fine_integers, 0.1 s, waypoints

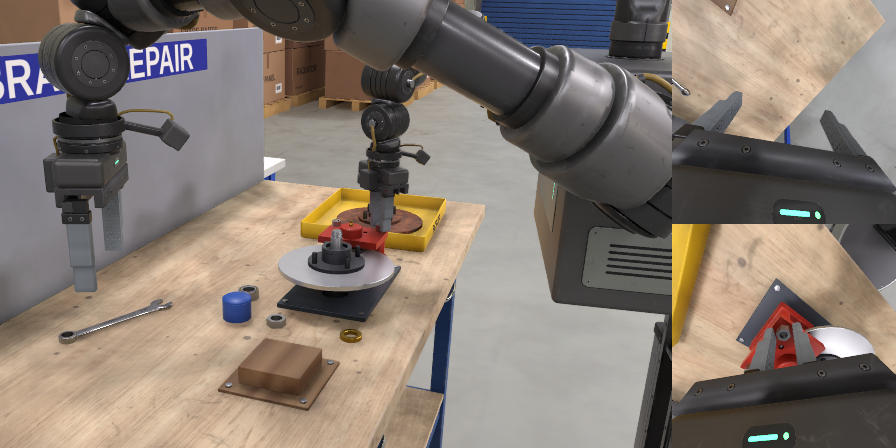R 410 -381 115, 0 0 -100, -69 72 0, 25. L 620 312 271, 0 0 -100, -27 96 0, 110. Base. Camera 234 946 544, 19 -93 -31, -98 -21 3
40980,-38099,11463,-11721,29147,-33,2481,61975,31211,27095,4329,-31092,-10,11000,0,0,0

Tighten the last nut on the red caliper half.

41010,-38069,11499,-23018,21381,-14,2481,61981,31262,27086,4327,-31107,72,11000,23,1,-4
